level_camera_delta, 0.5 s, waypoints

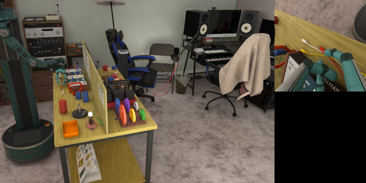R -701 917 1977, 10 80 -59, -14 59 79, 32, tips 0 30 106, 18 11 153, -19 11 153. Base. Camera 1792, 1 45 89, 100 -3 0

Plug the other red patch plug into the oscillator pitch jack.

R501529473493502499499t500500500i500500500m500500500 B500500500
